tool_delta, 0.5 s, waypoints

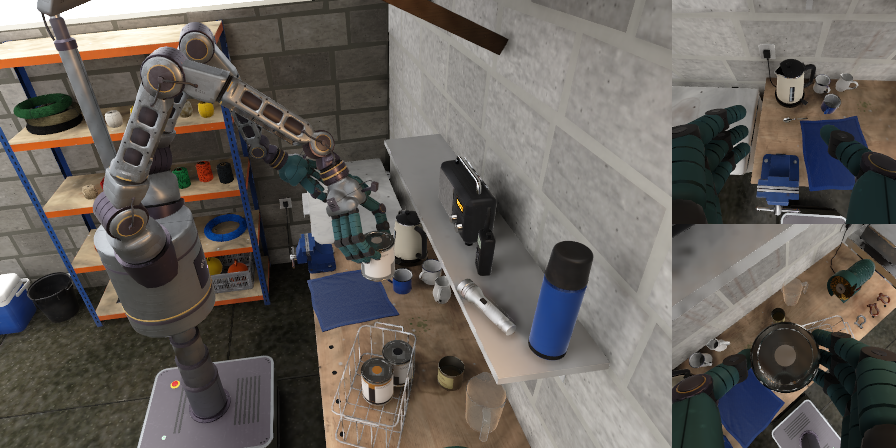R 58 859 1135, 43 86 -28, -55 1 -84, 98, tips 0 -62 232, 37 57 234, 0 64 235, -37 56 234. L -113 994 1714, 71 69 12, 15 1 -99, 126, tips 0 78 232, 37 -75 234, 0 -76 234, -37 -76 234. Camera 2273, -4 56 82, 100 7 0

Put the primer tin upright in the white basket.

R494629651489500518485t500522496i500490499m500483498r500492499 L500500500500500500501t500501500i500500500m500500500r500500500
